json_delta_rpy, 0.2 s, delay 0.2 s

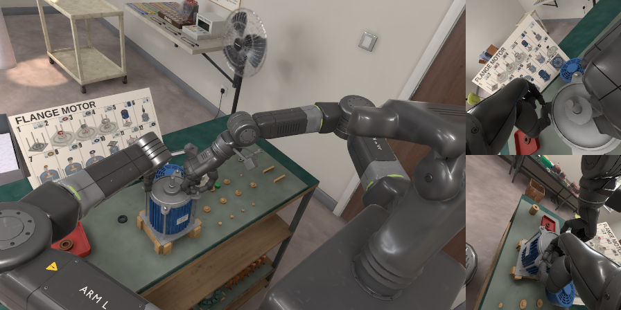R 436 -49 1045, 1 1 -100, 31 95 1, 0, tips 18 35 106, 19 56 108, 7 44 67, -10 42 60, -21 40 54. L 533 54 1043, -1 1 -100, -97 23 2, 0, tips 18 -35 106, 18 -57 109, 6 -43 65, -10 -40 59, -21 -40 53. Base. Camera -4 337 1664, 52 -59 -62, -64 -75 17

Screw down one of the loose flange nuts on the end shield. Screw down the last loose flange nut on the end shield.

{"right": {"position": {"x": -0.4, "y": -1.3, "z": -0.5}, "rotation": {"roll": 0.1, "pitch": 0.0, "yaw": -14.3}, "thumb": {"thumb_x": 0.1, "thumb_y": 2.4, "thumb_z": -0.4}, "index": {"index_x": 0.4, "index_y": -1.3, "index_z": -0.9}, "middle": {"middle_x": 0.0, "middle_y": -0.1, "middle_z": -0.9}, "ring": {"ring_x": 0.3, "ring_y": 0.2, "ring_z": -1.6}, "little": {"little_x": 0.0, "little_y": 0.2, "little_z": -1.5}}, "left": {"position": {"x": 1.1, "y": -0.7, "z": -0.4}, "rotation": {"roll": -0.2, "pitch": -0.5, "yaw": -13.9}, "middle": {"middle_x": 0.0, "middle_y": -0.9, "middle_z": -0.8}}}
